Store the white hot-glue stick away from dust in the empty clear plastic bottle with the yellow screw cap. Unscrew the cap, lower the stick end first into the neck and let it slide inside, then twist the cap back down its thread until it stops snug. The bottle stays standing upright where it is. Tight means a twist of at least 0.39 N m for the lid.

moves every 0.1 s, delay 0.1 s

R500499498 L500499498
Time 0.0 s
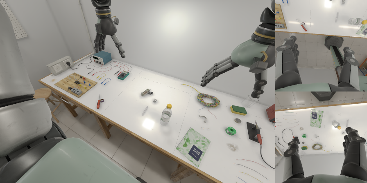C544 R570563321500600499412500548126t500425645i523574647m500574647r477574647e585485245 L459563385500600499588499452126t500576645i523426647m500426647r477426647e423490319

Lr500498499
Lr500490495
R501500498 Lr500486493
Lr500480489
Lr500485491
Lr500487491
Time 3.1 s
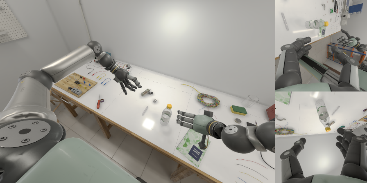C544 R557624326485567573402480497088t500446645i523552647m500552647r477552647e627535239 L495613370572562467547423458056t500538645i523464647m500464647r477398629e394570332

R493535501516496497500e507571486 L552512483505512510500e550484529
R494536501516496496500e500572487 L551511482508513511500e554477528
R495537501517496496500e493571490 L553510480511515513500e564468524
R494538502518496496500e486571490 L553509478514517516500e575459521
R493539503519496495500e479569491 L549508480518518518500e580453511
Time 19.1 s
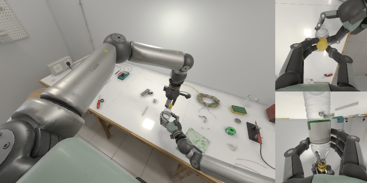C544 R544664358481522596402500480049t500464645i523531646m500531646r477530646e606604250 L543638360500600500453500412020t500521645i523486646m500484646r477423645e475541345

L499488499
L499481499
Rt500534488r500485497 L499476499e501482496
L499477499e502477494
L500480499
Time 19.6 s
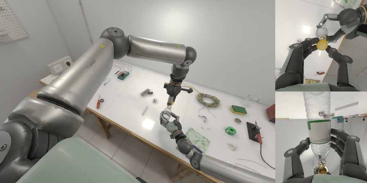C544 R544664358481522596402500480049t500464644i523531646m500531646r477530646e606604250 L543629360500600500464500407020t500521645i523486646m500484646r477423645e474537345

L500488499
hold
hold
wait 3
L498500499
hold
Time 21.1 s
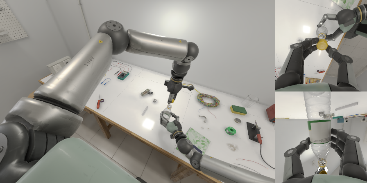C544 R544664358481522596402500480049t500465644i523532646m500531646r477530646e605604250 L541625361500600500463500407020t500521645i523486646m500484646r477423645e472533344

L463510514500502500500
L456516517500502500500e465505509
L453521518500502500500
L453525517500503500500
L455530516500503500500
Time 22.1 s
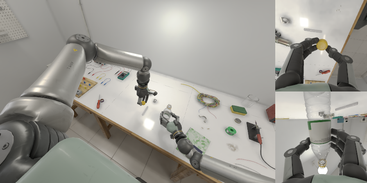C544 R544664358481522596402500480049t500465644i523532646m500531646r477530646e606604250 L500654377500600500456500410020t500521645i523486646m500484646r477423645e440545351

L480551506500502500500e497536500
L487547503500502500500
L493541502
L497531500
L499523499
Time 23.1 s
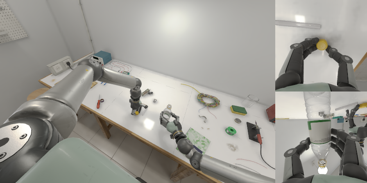C544 R544664358481522596402500480049t500465644i523532646m500531646r477530646e606604250 L490689380500600500452500412021t500521645i523485646m500483647r477423645e441568350

L500499499t500501500
Li500500499m500500499
Lt500503500i500498500m500498500
Lt500507500i500491500m500492500r500492496
Lt500512500i500485500m500487500r500483491
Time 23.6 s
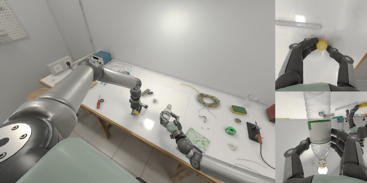C544 R544664358481522596402500480049t500465644i523532646m500531646r477530646e606604250 L490689380500600500452500412026t500524645i523483646m500481646r477423645e441568350

Lt500510500i500488500m500490500r500483491
Lt500505500i500493500m500495500r500487491
Lt500501500i500498500r500490492
L500498499t500498500r500496496
L500494499r500493494
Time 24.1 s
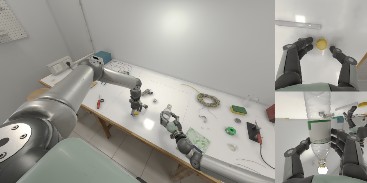C544 R544664358481522596402500480049t500465644i523532646m500531646r477530646e606604250 L490689380500600500452500412046t500534645i523470646m500470647r477404635e441568350

L500488500
Rt500532490i500482496m500481495 L500482500e500488502
L500479499
L500481499r500497497
L500486498
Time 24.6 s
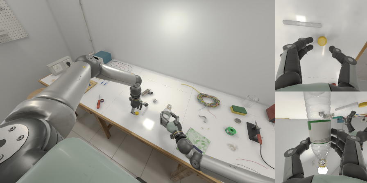C544 R544664358481522596402500480049t500465644i523532646m500531646r477530646e606604250 L490682380500600500452500412045t500532645i523470646m500470647r477399631e439563351

L500492499
Lr500497497
hold
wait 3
L501499499
hold
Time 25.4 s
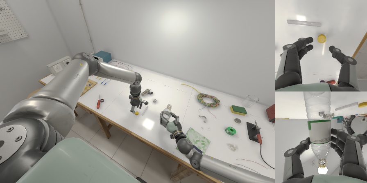C544 R544664358481522596402500480049t500465644i523532646m500531646r477530646e606604250 L490678380500600500452500412044t500532645i523470646m500470647r477400631e438561351

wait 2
Lt500502501i500496501m500498501
Lt500512504i500481503m500488503
Lt500524504i500453498m500472503
Lt500535501i500440487m500463500
Lt500532498i500448481m500468497
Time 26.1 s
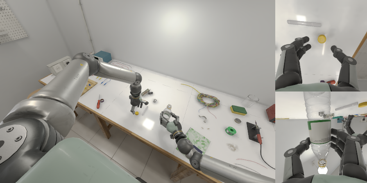C544 R544664358481522596402500480049t500465644i523532646m500531646r477530646e606604250 L491678380500600500452500412066t500542648i523451650m500458650r477400631e438561351

Lt500522496i500476488
Lt500513496i500488491
Li500494495
Li500494495
L501499499500501500500t500499499m500503499r500498498
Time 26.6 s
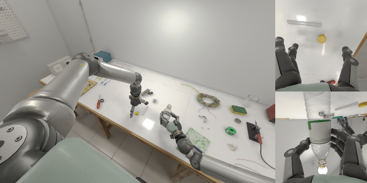C544 R544664358481522596402500480049t500465644i523532646m500531646r477530646e606604250 L491678380500600500452500412126t500573646i523401632m500427647r477400631e438561351

L502499499500503500500t500494500m500507500
L503499500500506500500t500491500m500509500
L504498500500509500500t500490500m500510500r500497497
L504498500500511500500t500491499m500510499
L505499500500513501500t500492499m500510499
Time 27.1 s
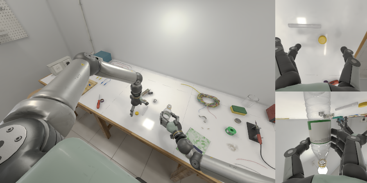C544 R544664358481522596402500480049t500465644i523532646m500531646r477530646e606604250 L492678380500600500445500417112t500566646i523398629m500436647r477401632e439561351

L506499500501516501500t500494499m500510499
L508498500501518500500t500494500m500511500
L509498501500520500500t500493500m500511499e510503500
L509498501500521500500t500492500m500512494
L509498501500522500500t500491500m500512490
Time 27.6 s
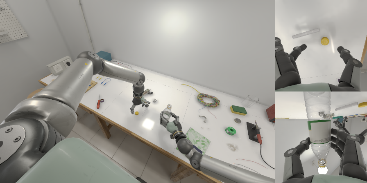C544 R544664358481522596402500480049t500465644i523532646m500531646r477530646e606604250 L495678381500600500422500438086t500556645i523397629m500453646r477401632e444560351

L509498501500522500500t500491499m500511486e511502500
L509498501500521500500t500491496m500510489e510505500
L509498500500521500500t500491493m500510494
L510498501500522500500t500491490m500509498
L510499501500522501500t500491488m500504500
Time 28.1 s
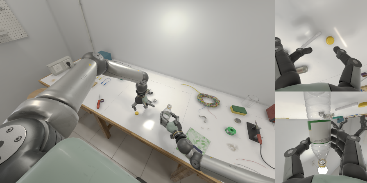C544 R544664358481522596402500480049t500465644i523532646m500531646r477530646e606604250 L500677382500600500403500474055t500543642i523397629m500471631r477401632e448560351

L509498501500522501500t500491490m500504500e513504499
L509498501500522500500t500491493m500502500
L508499501500521500500t500492497
L508498501500520500500t500493500
L508498501500518500500t500502502i500501501m500503499r500497497e509504498
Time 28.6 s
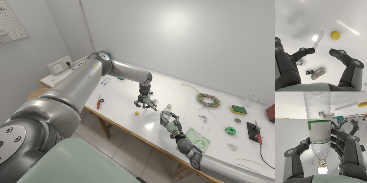C544 R544664358481522596402500480049t500465644i523532646m500531646r477530646e606604250 L506677383500600500401500516035t500529628i523397629m500477631r477401632e454560351

L507498500500515500500t500497501i500499500m500500499r500496496e507504498
L505499500500513500500m500499500e509502499
L504499500500512500500r500496496e508502499
L504499500500509500500m500499501e504506498
L503499499501506500500e502506499
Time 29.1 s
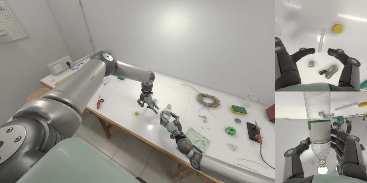C544 R544664358481522596402500480049t500465644i523532646m500531646r477530646e606604250 L509676384500600500410500543031t500526630i523398629m500477630r477401632e457560351

L501499499501504500500
L500499499
hold
Lr500496496
hold
L501503501t500497500i500499499m500503500
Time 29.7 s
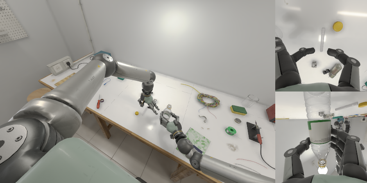C544 R544664358481522596402500480049t500465644i523532646m500531646r477530646e606604250 L510676384500600500413500549030t500525629i523398630m500477631r477401633e457562350

L502510505t500498499i500500499m500503499r500496497
L504518508t500499500m500501500r500496496
L505525510t500500499m500501499
L504524508500500500500t500498499i500498498m500504499r500499499
L502519504t500501500i500496496m500500501r500499499
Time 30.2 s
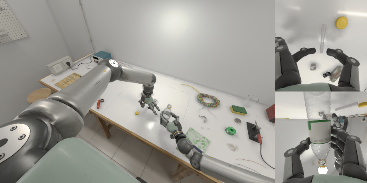C544 R544664358481522596402500480049t500465644i523532646m500531646r477530646e606604250 L512684387500600500413500549027t500523629i523402633m500479630r477399630e463568349

L500514500t500499499i500496497m500503499r500500501
L499510499t500499500i500498498m500499500r500499499
L499506499i500496496
Lm500499501
Lr500498498
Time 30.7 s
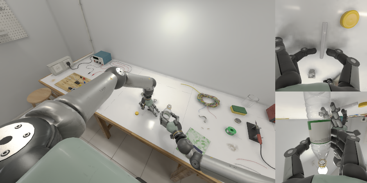C544 R544664358481522596402500480049t500465644i523532646m500531646r477530646e606604250 L512692388500600500413500549024t500522629i523400631m500480630r477399631e468575346

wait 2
Lt500497500m500503500
Lt500495500m500505500
Lm500505500
Lt500496500m500505500
Lt500497500m500505500
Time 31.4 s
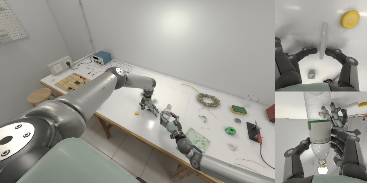C544 R544664358481522596402500480049t500465644i523532646m500531646r477530646e606604250 L512692388500600500413500549017t500518629i523398629m500484631r477400632e468575346

Lt500497500m500505500
Lt500497500m500505500
Lt500496500m500505500
Lt500496500m500505500
Lt500496500m500505500
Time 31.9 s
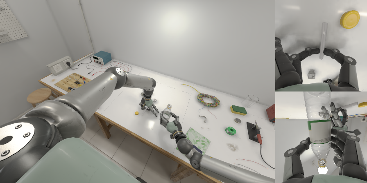C544 R544664358481522596402500480049t500465644i523532646m500531646r477530646e606604250 L512692388500600500413500549006t500514629i523398629m500491631r477400632e468575346

Lt500500499m500502498
Lt500498498i500502502m500505496r500499499
Lt500496496i500505504m500508494r500502502
Li500506505m500508495r500506505
L500497499t500494497i500506505m500509495r500507505
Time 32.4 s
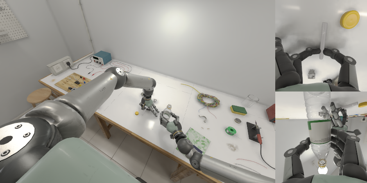C544 R544664358481522596402500480049t500465644i523532646m500531646r477530646e606604250 L512692389500600500413500549004t500514629i523399630m500492631r477401633e468575346

L500494499i500506505r500507505
L499490499i500507505
L499487499i500507504r500506504
L500484499i500507504r500506504
L500479499i500507504
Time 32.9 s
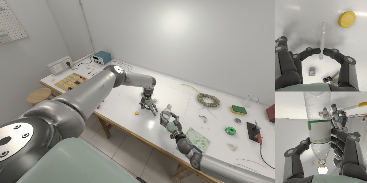C544 R544664358481522596402500480049t500465644i523532646m500531646r477530646e606604250 L512688389500600500413500549004t500514629i523409638m500492631r477410639e466572347

L500478499i500507504
L500481499
L499488498i500506503
L499494499i500506503
hold
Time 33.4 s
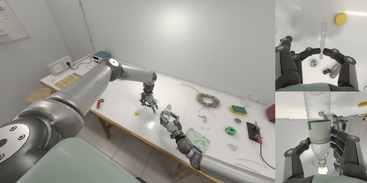C544 R544664358481522596402500480049t500465644i523532646m500531646r477530646e606604250 L512679389500600500413500549004t500514629i523418643m500492631r477415642e462565349

hold
hold
L499493497500504495500
L498486496499508490500
L497477495499512484500
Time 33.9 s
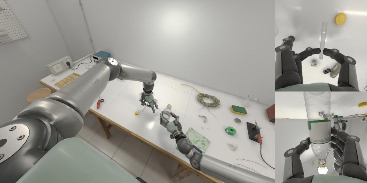C544 R544664358481522596402499480049t500465644i523532646m500531646r477530646e605604250 L512678388503600500414502551004t500514629i523422645m500492631r477415642e459564350

L498471493500515479500
L499466492501517476500
L500465489503518475500
L503464488505517473500
L505466486506517473500
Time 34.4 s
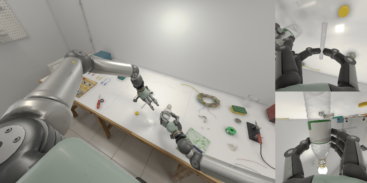C544 R544664358481522596402500480049t500465644i523532646m500531646r477530646e606604250 L513662384539592496438530573004t500514629i523422645m500492631r477415642e429558350

L508466485507516473500
L510466484508514474500
L512466482510513473500
L514467480512512473500
L516468479513510473500
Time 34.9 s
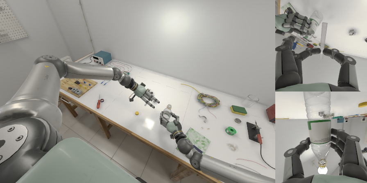C544 R544664358481522596402500480049t500465644i523532646m500531646r477530646e606604250 L518642376577563491480537591004t500514629i523423645m500492631r477415642e406561342

L518468478513509473500e490512493
L520468476514507473500e497515496
L523468475515506472500e501518498
L525473476514504474500e509523501
L526480479512502478500e518523505
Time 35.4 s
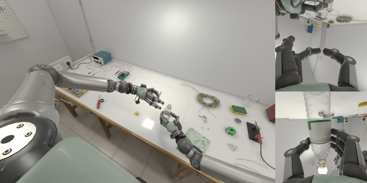C544 R544664358481522596402500480049t500465644i523532646m500531646r477530646e606604250 L529624365597520489509514599004t500514629i523423645m500492631r477415642e400568338

L528491484507501486500
L529500489
L526505493
L520505495500500500500
L510503497
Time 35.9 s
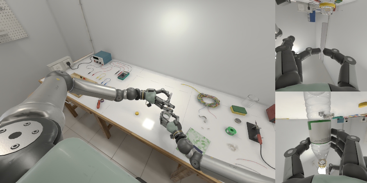C544 R544664358481522596402500480049t500465644i523532646m500531646r477530646e606604250 L543619358599500488512500599004t500514629i523423645m500492631r477415642e410576341

L503501499
hold
hold
L500502500
L501506502
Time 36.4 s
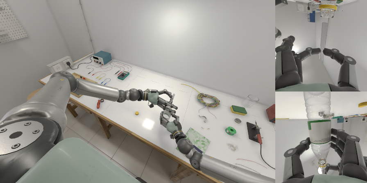C544 R544664358481522596402500480049t500465644i523532646m500531646r477530646e606604250 L545620358599500488512500599004t500514629i523423645m500492631r477415642e412578342

L501509501
L500511500
L500515499
L500518498
L500518499
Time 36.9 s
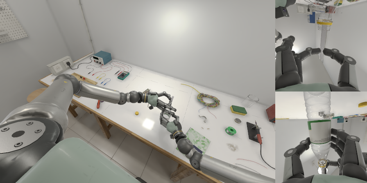C544 R544664358481522596402500480049t500465644i523532646m500531646r477530646e606604250 L546627358599500488512500599004t500514629i523423645m500492631r477415642e414581342

L500515499
L500509499
hold
hold
Ri500482495m500480494r500485497
Lm500508496
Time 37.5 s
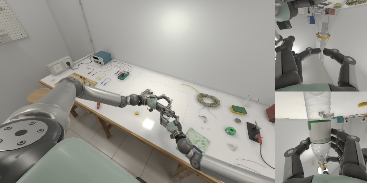C544 R544664358481522596402500480049t500465644i523532646m500531646r477530646e606604250 L545633358599500488512500599004t500514629i523423645m500492631r477415642e417585341

Lt500501504m500501503r500497498
Lt500521516i500502501m500479516r500492494
Lt500544518i500503501m500457519r500491494
Lt500555512m500445513r500489492
Lt500542503i500502501m500459502r500489491
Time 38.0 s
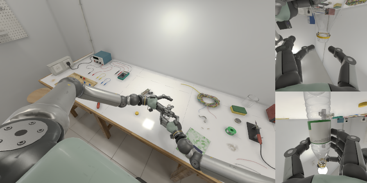C544 R544664358481522596402500480049t500465644i523531646m500531646r477530646e606604250 L545633358599500488512500599056t500538646i523424646m500464649r477407637e417585341

Lt500525498m500476497r500492493
Lt500511497m500485496
Lt500507497
L499498499t500503498i500502500m500498498
L493495500t500498499i500506500m500505499
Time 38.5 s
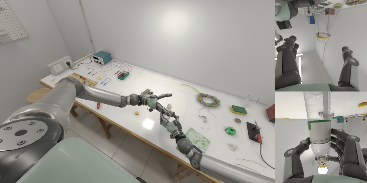C544 R544664358481522596402500480049t500465644i523531646m500531646r477530646e606604250 L545633358599500488512500599126t500572646i523426647m500427647r477398629e417585341

L485491501t500493500i500509500m500509500
L476489503497500503500t500491500i500510500m500510500
L470491505493499507500t500490500i500510500m500510500e476477497
L471501507484497515500t500492500i500510500m500511500
L475512509475496523500t500493500i500511500m500511500
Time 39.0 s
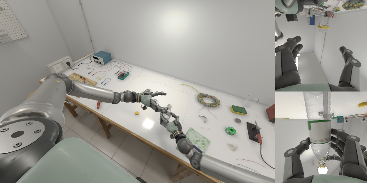C544 R544664358481522596402500480049t500465644i523531646m500531646r477530646e606604250 L534629360599507489510510599104t500563646i523440647m500441647r477398629e408578340

L478518509472493526500t500494500i500511500m500511500
L479519510472490527500t500494499i500511500m500511500
L479520510473488527500t500493499i500511500m500511500
L478520510474485527500t500492499i500511500m500511500
L478520509476483527500t500491500i500510500m500505500e508485507
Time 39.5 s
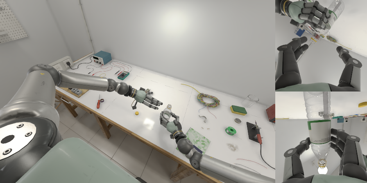C544 R544664358481522596402500480049t500465644i523531646m500531646r477530646e606604250 L521641366587548491477556580078t500553645i523456647m500457647r477398629e400567338

L479520509477481527500t500491500i500505500m500505500e514485510
Re499499503 L480521509479478527500t500490500i500504500
L480521509482475526500t500490500
L479521510484473526500t500500499i500503500m500503500
L479521508486472526500t500497499i500505499m500505499r500504503
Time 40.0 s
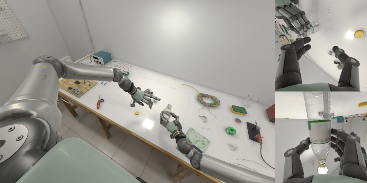C544 R544664358481522596402500480049t500465644i523531646m500531646r477530646e606604250 L509653372557582495424555534060t500541645i523464647m500463647r477398629e406560342

L480521509488471525500t500498500i500500499m500500499r500499500
L481521509491470525500t500498500i500500499m500500499r500499500
L480522509494469525500t500497500i500498500m500498500
L482522508498469523500e543504510
L485523506500476518500
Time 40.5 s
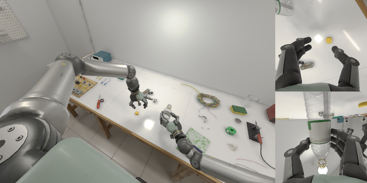C544 R544664358481522596402500480049t500465644i523531646m500531646r477530646e606604250 L496666378516599499404515475057t500540645i523465646m500465646r477398630e423560349

L490523504500484513500r500499499
L494522501500491507500r500498498
L498518499
L500510499
hold
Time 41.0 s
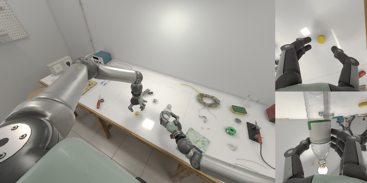C544 R544664358481522596402500480049t500465644i523531646m500531646r477530646e606604250 L492678379500600500411500455056t500539645i523465646m500465646r477399631e436566350

L500499499
hold
L500500499t500498500i500501500m500501500r500498498
L500507499t500495500i500504500m500504500
L500514500i500505500
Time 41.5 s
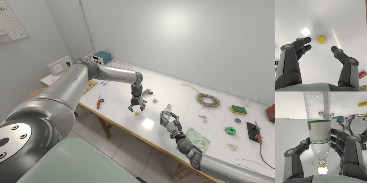C544 R544664358481522596402500480049t500465644i523531646m500531646r477530646e606604250 L492678380500600500411500455055t500538645i523465646m500465646r477399631e436566350

L500518500t500495500m500505500
L501519500t500499500i500501500m500501500
L501516499t500494500i500504500m500504500r500499499
L500510499t500498500i500502500m500502500r500498498
L499504499t500495500i500504500m500504500
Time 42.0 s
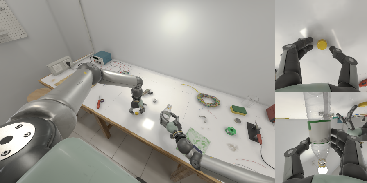C544 R544664358481522596402500480049t500465644i523531646m500531646r477530646e606604250 L492688380500600500411500455045t500532645i523470646m500470646r477400632e440572350

Lt500495500i500504500m500504500r500497497
Li500504500m500504500
Lt500495500i500504500m500504500
Lt500495500i500504500m500504500
Lt500495500i500504500m500504500
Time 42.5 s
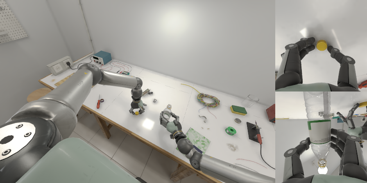C544 R544664358481522596402500480049t500465644i523531646m500531646r477530646e606604250 L492688380500600500411500455033t500526645i523475646m500475646r477401632e440573349

Lt500495500i500504500m500504500
Lt500496500i500504500m500504500
Lt500501500i500504500m500499500
Lt500501500i500504500m500499500
Li500504500
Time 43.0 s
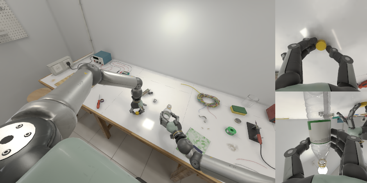C544 R544664358481522596402500480049t500465644i523531646m500531646r477530646e606604250 L492688380500600500411500455028t500523645i523481646m500477647r477401632e440573349

Li500504500
Li500504500
Li500504500
Lt500497499i500501499m500502499
Lt500493498i500503499m500505499r500499499
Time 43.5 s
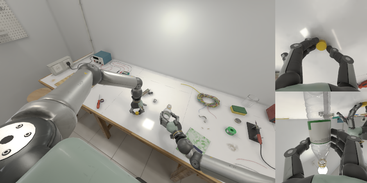C544 R544664358481522596402500480049t500465644i523531646m500531646r477530646e606604250 L492688380500600500411500455029t500524645i523485647m500477647r477401632e440573349

Lr500503502
Li500503499r500505504
L500492499t500494498i500505498m500505499r500505504
L501484499t500493498i500506498m500506498r500503502
L503473499t500492498r500502502e498484503
